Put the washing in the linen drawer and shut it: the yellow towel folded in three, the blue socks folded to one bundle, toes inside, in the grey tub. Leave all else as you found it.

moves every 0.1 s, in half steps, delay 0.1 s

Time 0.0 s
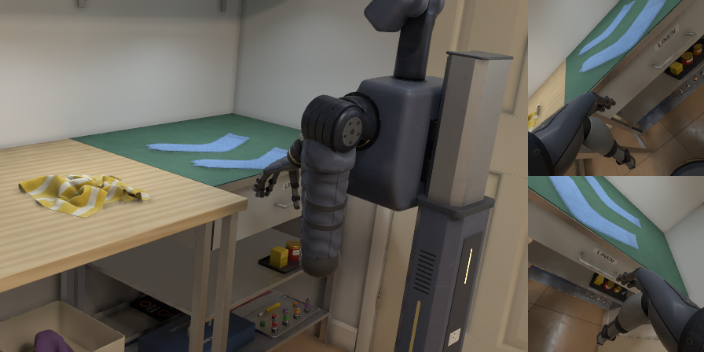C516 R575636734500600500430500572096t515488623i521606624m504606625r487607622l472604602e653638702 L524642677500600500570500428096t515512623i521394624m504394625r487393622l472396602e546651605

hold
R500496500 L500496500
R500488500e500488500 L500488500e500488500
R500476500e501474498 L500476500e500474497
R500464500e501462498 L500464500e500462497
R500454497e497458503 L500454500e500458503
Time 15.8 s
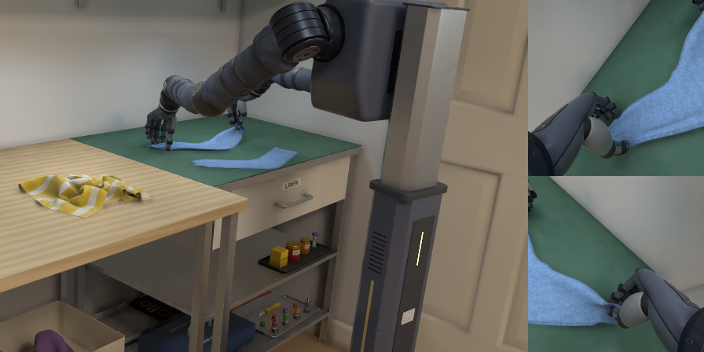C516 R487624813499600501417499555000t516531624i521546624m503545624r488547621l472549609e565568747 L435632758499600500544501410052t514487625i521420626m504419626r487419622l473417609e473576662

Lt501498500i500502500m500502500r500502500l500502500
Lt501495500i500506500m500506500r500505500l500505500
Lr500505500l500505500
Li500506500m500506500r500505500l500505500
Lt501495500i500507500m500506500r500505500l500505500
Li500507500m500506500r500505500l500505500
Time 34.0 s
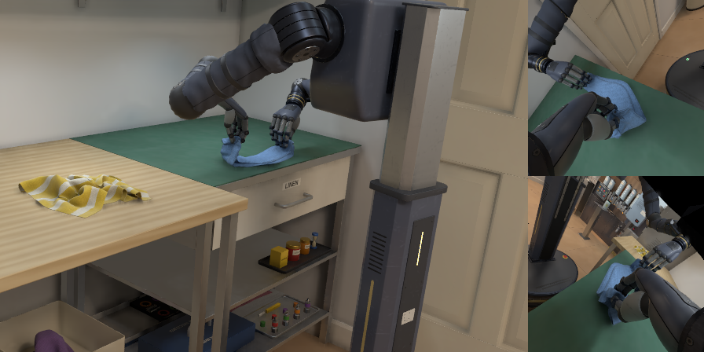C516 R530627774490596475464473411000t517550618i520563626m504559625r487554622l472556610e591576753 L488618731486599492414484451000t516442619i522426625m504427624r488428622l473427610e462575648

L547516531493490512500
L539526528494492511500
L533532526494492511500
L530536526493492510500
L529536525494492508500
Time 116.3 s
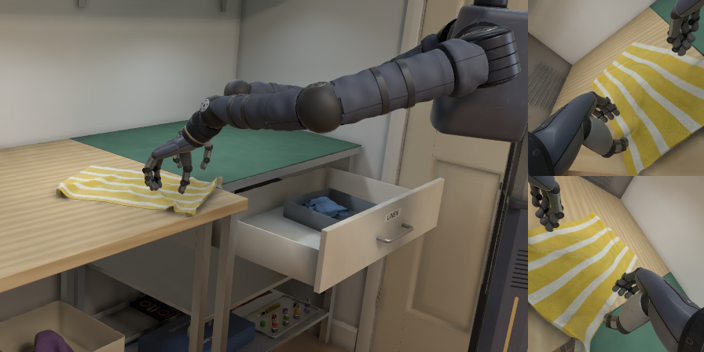C516 R463624676499600500400499499044t515517624i521577625m504576625r487577622l472579609e564575701 L455624623499600500596501470044t515483624i521423626m504424625r488423622l472421609e532557557

R497530497 L495532495
R500526500 L500528498
R500524500 L500524502
R500516500 L500514500
R502512501
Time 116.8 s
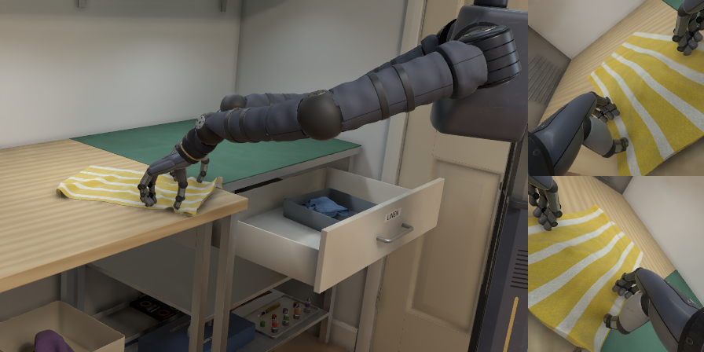C516 R462631675499600500400499500045t514516624i521577625m504576625r487577622l472579609e563575697 L454632622499600500596501473044t514483624i521423626m504424625r488423622l472421609e533560561

hold
hold
Rt501504500i500496500m500496500r500495500l500495500 Lt501496500i500505500m500504500r500505500l500504500
Rl500494500 Lm500505500r500506500l500505500
Rt501505500i500496500m500496500r500495500l500494500 Lt500495500i500505500m500505500r500506500l500505500
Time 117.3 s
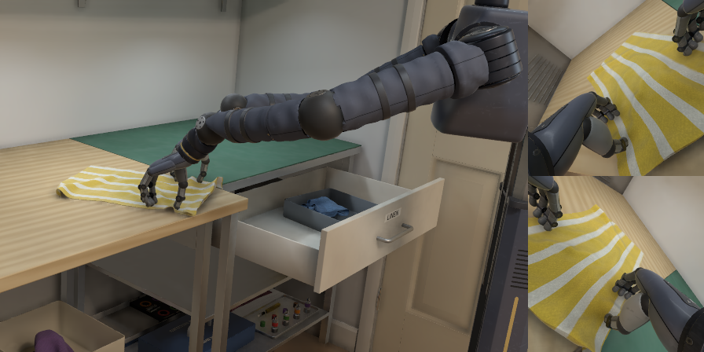C516 R462631675499600500400499500042t514517624i521575625m504574625r487574622l472576609e563575697 L454632622499600500596501473041t515482624i521426626m504426625r488426622l472423609e533561561

Ri500496500m500496500r500495500l500494500 Li500506500m500505500r500506500l500505500
Ri500496500m500496500r500495500l500494500 Lt500496500i500506500m500505500r500506500l500505500
Ri500496500m500496500r500495500l500495500 Lt501495500i500506500m500505500r500506500l500505500
Rt501500500i500496500m500496500r500495500l500495500 Li500506500m500505500r500506500l500505500
Ri500496500m500496500r500495500l500495500 Lt501495500i500506500m500505500r500506500l500505500
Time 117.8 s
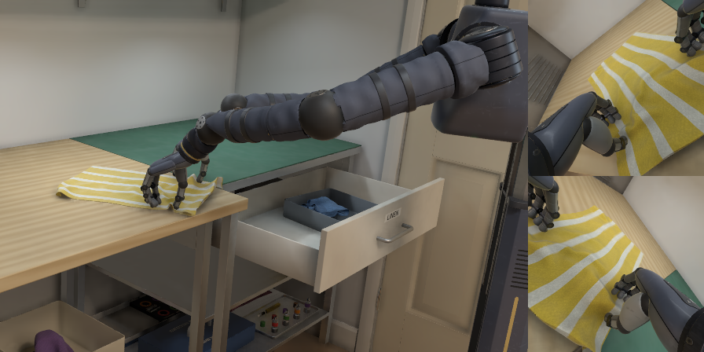C516 R462631675499600500400499500035t514519624i521569625m504568625r487567622l472568609e563575697 L454632622499600500596501473030t514479624i521434626m504434625r488435622l472431609e533561561

Ri500496500m500496500r500495500l500495500 Lt500494500i500506500m500505500r500506500l500505500
Ri500496500m500496500r500494500l500495500 Lt500494500i500507500m500505500r500506499l501506500
Ri500496500m500496500r500494500l500495500 Lt500494500i500507500m500505500r500506499l501506500
Ri500496500m500496500r500494500l500495500 Lt501493500i500507500m500505500r500506500l500505500
Ri500495500m500496500r500494500l501495500 Lt501493500i500508499m500505500l500505500
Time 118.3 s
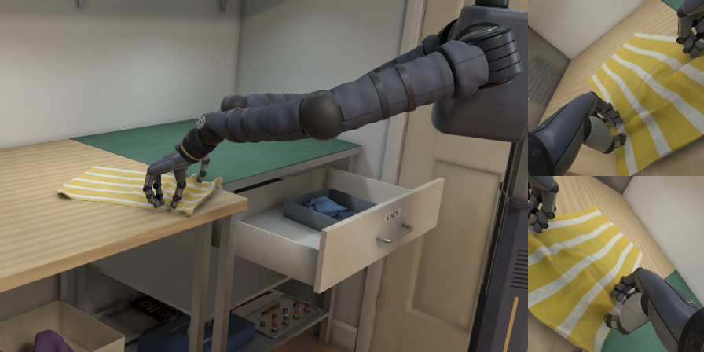C516 R462631675499600500400499500029t514518624i521563625m504562625r487558622l472559609e563575697 L454631622499600500596501473016t514474625i521443626m504441625r488445621l473440609e533561561

Ri500495500m500496500r500494500l501495500 Lt501493500i500508499m500505500r500505500l500505500
Ri500495500m500496500r500494500l500495500 Lt500492499i500507498m500505499r500506500l500505500
Ri500495500m500495500r500494500l500495500 Lt500497499m500506499l500505500
Ri500495500m500495500l500495500 Lm500505500l500506500
Ri500495500m500495500 Lm500504500
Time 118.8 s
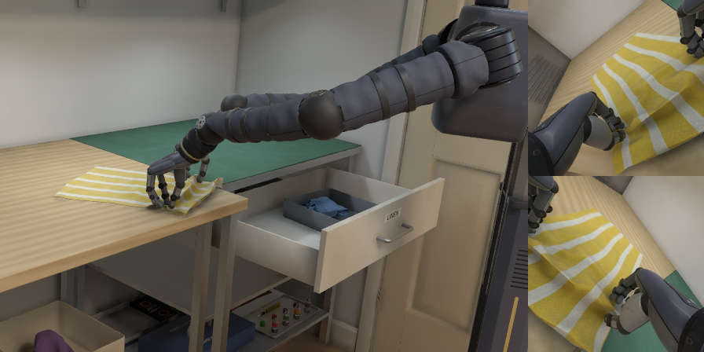C516 R462631675499600500400499500023t514518624i521556626m504556625r487549622l472552609e563575697 L454632622499600500596501473002t514469625i521455624m504450625r487453622l472447609e533561561

Ri500494499m500495500 Lt501490498i500502499m500500499
Ri500494499m500495500 Lt503476492i499509496m500503497
Ri500495499m500495500 Lt505463484i498515492m501506495
Rt501507500i501500500m501500500 Lt505461481i497517490m501508495
Rt502521497i499494497m501498498 Lt505468483i497515491
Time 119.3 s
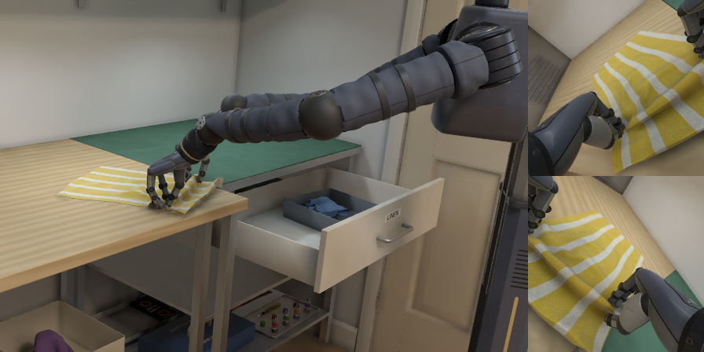C516 R462631675499600500400499500015t514518624i521548625m504548625r487547622l473549609e563575697 L454632622499600500596501473000t514460622i521457623m504450625r488453622l472451609e533561561

Rt503535491i498487494m501494497 Lt506470484
Rt505540484i498483491m500491495 Lt508475486m501510496
Rt504533486i497484492m500490496
Rt504533485m501489495
Rt504533485i497482490
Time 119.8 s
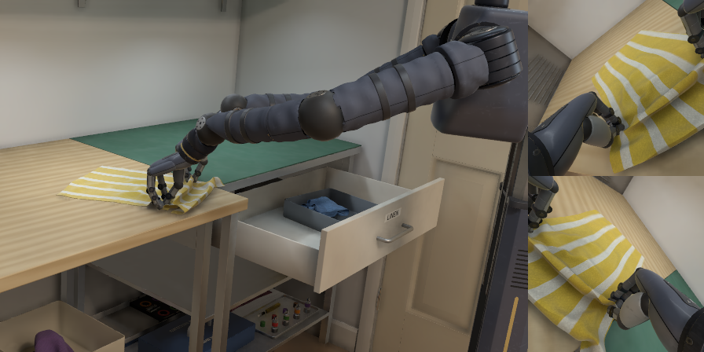C516 R462632675499600500400499500000t515532623i521546624m505547624r487547622l473549609e563576697 L454632622499600500596501473000t512455621i521458622m505450625r488453622l472451609e533561561

R500508502t504534485i497481490 L500506500
R500494502t504535484 L500494500
R500478502 L498478500
R499464502 L498462500m500510494
R500460500t504536483 L502460500e492476485
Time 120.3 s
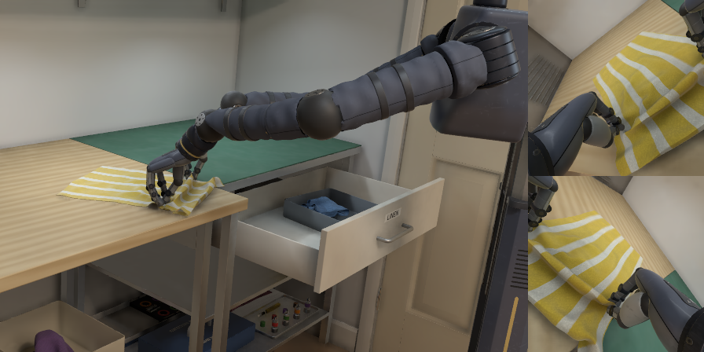C516 R462629675499600500400499500000t515532623i521546624m506547625r487547622l473549609e564576698 L453629622499600500596501473000t512455620i521458622m505450626r488453622l472451609e532560560

R502474500 L502474500
hold
Lt507478489i499509495m499510495r500496500l500496500
Lt505486493i500505497m499506496
R500500500 Lt504494497i501501499m499504498
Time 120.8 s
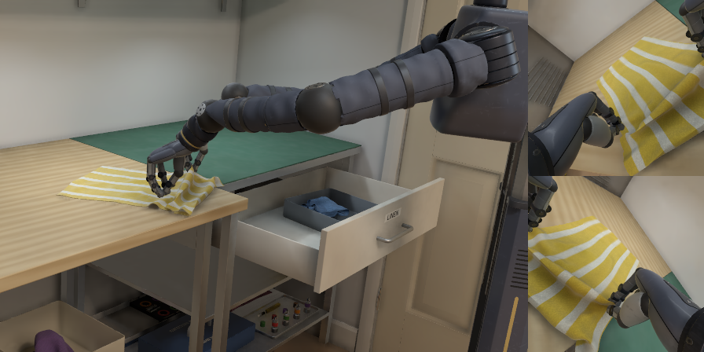C516 R462625675499600500400499500000t515533623i521546624m506547625r487547622l473549609e563575700 L454625622499600500596501473000t511454620i520457623m504449626r488451622l472449609e531557558

L502498501t502502500i501497501m500501499
L502500501t501505501i499494502m499499500r500498500l500498500
L504502501500502500500t501512502i501488503m499490501r500492500l499491501
L507504502t501521503i501477503m499482501r500482500l500483500
L509504502500502500500t501521503i502476503m500481501l500483500
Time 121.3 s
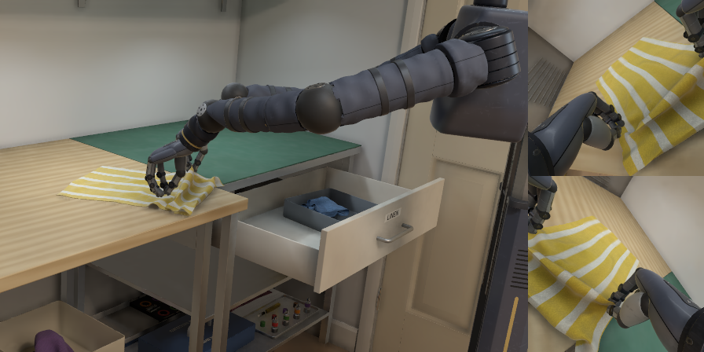C516 R462624675499600500400499500000t515533623i521546624m506547625r487547622l473549609e563575699 L455625622499600500596501472009t513466622i523443626m503440626r487441622l472438610e532557557

L509504502500502500500i501484501m501487500r500491499
L509504502500504500500i499493499r500494500l501494499
L509504504t501502500
L509504504500502500500t501500500i498500499m500500499
L509504502500502500500l500499500
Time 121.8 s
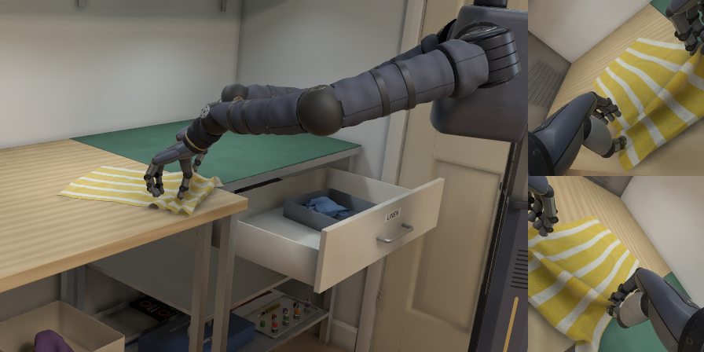C516 R462624675499600500400499500000t515533623i521546624m506547625r487547622l473549609e563575699 L457626623499600500595501470037t514479624i523427626m504427626r487429622l473426609e532557556

L509504502500504500500r500499500
L507510502t501499501i499501500m500501500
L502520501
L500528500
L500530500
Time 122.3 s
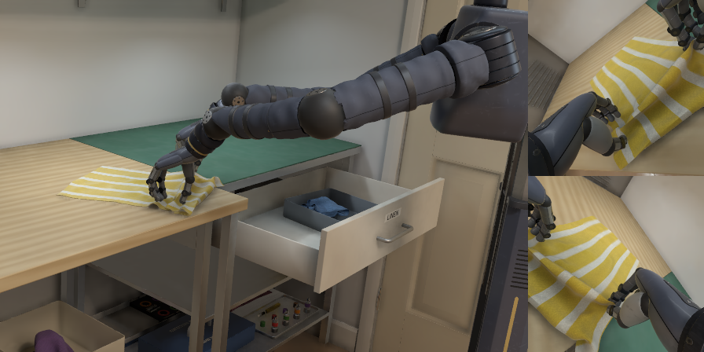C516 R462624675499600500400499500000t515533623i521546624m506547625r487547622l473549609e563575699 L458629623499600500595501468035t515478624i521428626m504428625r487427622l473425609e533559556

L500524500
L502514500
Lt502499500
hold
hold
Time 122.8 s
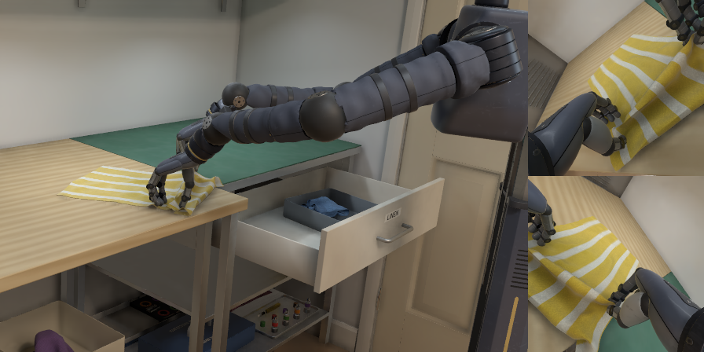C516 R462624675499600500400499500000t515533623i521546624m506547625r487547622l473549609e563575699 L458632624499600500595501468035t513478624i521429626m504428625r487427622l473425609e533561558

Lt503500500
Lt502495500i500507500m500505500r500506500l500505500
hold
Li500507500m500505500r500506500l500505500
Lt502495500i500507499m500505500r500506500l500505500
Lt502500500i500507499m500505500r500506500l500505500
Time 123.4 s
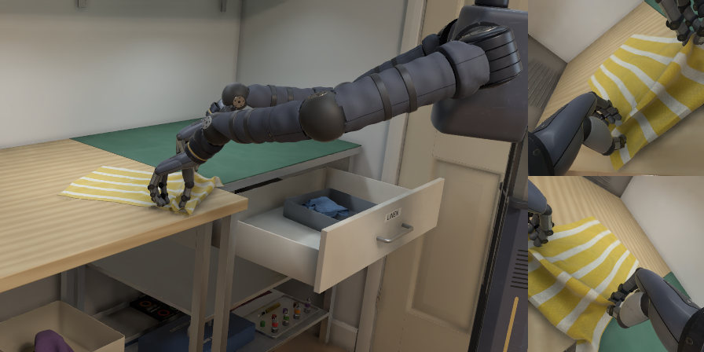C516 R462624675499600500400499500000t515533623i521546624m506547625r487547622l473549609e563575699 L458631624499600500595501468027t513477624i521436626m504434625r487434622l472431609e533561558

Li500507500m500505500r500506500l500505500
Lm500505500r500506500l500505500
Li500505500m500505500r500506500l500505500
Li500507500m500506500r500506500l500505500
Lm500506500r500506500l500505500
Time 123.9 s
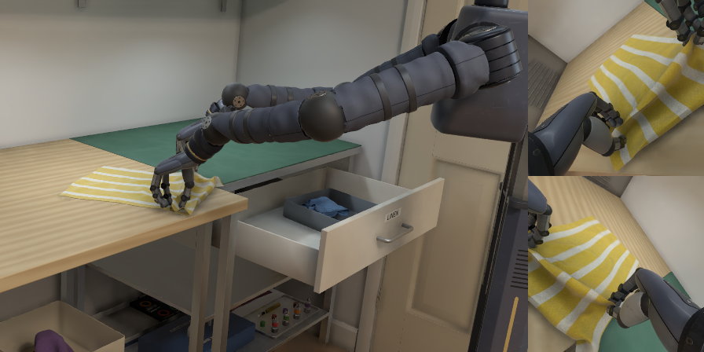C516 R462624675499600500400499500000t515533623i521546624m506547625r487547622l473549609e563575699 L458631624499600500595501468019t513478624i521446626m504443626r487445622l472440609e533561558

Li500507499m500506500r500506500l500505500
Li500506498m500506499r500506499l500505500
Lm500506500r500505499l500505500
Lm500506500l500505500
Lt503483497i499505498m501503498l501505500
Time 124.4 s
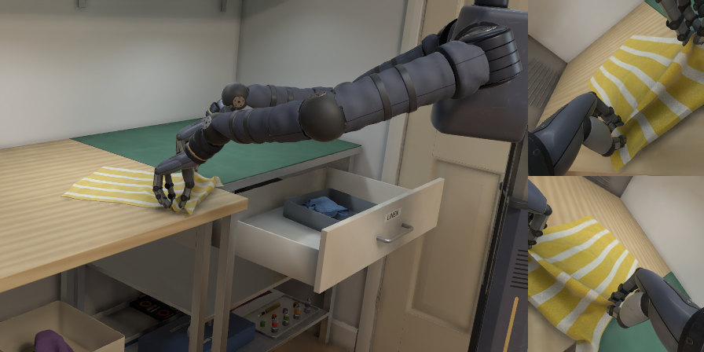C516 R462624675499600500400499500000t515533623i521546624m506547625r487547622l473549609e563575699 L458632624499600500595501468010t513477624i521453624m504451626r487452621l472447609e533561558

Lt504469491i498513494m501505496
Lt506459484i497518491m501508495
hold
Lt505465484i497518490m501509496
Lt505464484i497518490m502509496
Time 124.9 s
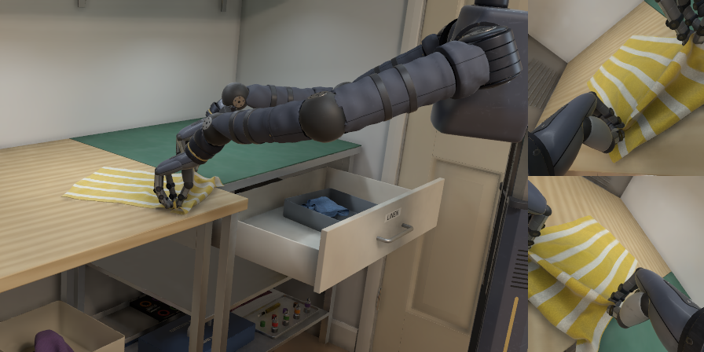C516 R462624675499600500400499500000t515533623i521546624m506547625r487547622l473549609e563575699 L458632624499600500595501468000t514468623i521455624m503454624r487453621l473451609e533561558

hold
hold
L500510498t505465483
L500504498
L499494496
L499482496
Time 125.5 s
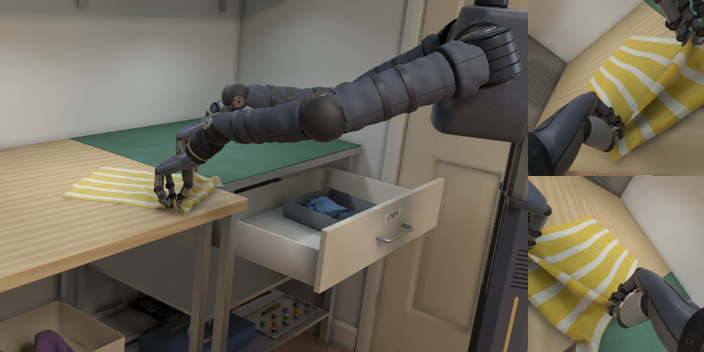C516 R462624675499600500400499500000t515533623i521546624m506547625r487547622l473549609e563575699 L458631624499600500595501468000t515466623i521453625m503455624r487453621l473451609e533561558

L500470498
L500464500
L502472500
L500486500
hold
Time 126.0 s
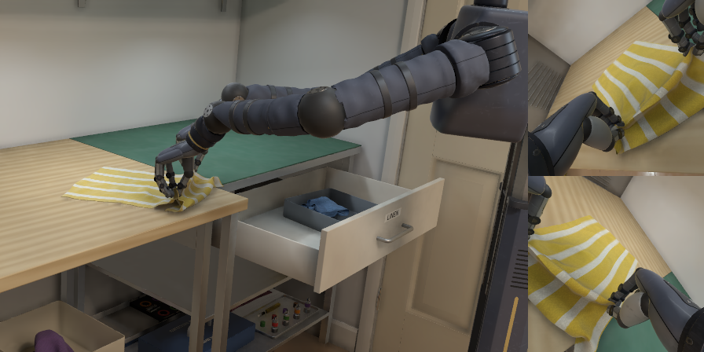C516 R462624675499600500400499500000t515533623i521546624m506547625r487547622l473549609e563575699 L458625623499600500595501468000t515466623i522453625m503455625r487453621l473451609e532558555

L500500500
hold
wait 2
R496458501500498508500 L496458499502498510500e497480480
R492416502498494519500 L493418498506496517500
R493398504499490523500 L493398498507496521500
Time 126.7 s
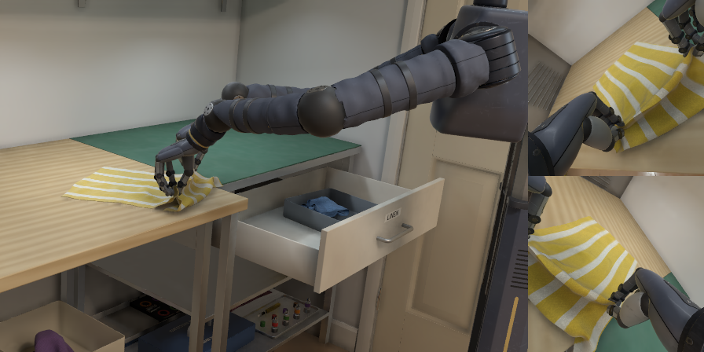C516 R461618675495600500400495499000t515533623i521546624m506547625r487547622l473549609e564574703 L457618623494600502595506469000t515466623i522453625m503455625r487453621l473451609e532554551

R495404503499490521500 L496402499505496521500
R496406501497492521500e506488535 L494404499505496521500
R502408501497494521500 L500410498507498519500
R515412503498494519500 L512414497506500517500e503472468
R529416501500496516500 L524416498506500517500e504470466
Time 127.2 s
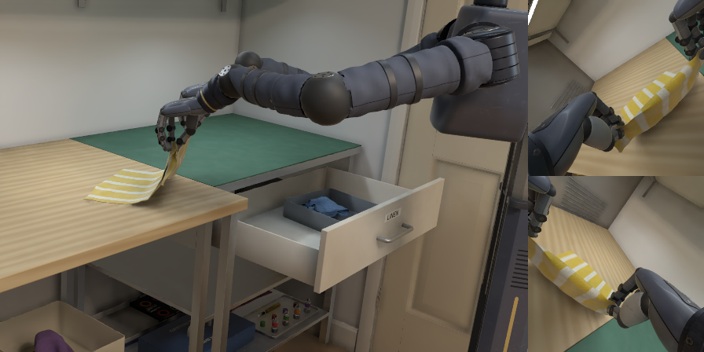C516 R459595676476597497403476492000t515533623i521546624m506547625r487547622l473549609e566573710 L455595623477597507593524473000t515465623i522452625m503455625r487453621l473451609e532549544

R543424498500498516500 L536422497506502515500
R555430497497500515500 L547428497505506513500
R565434497497502513500 L555434497503508514500
R571436497499504513500 L561436496503508514500
R577438496499504513500 L565438497505508511500
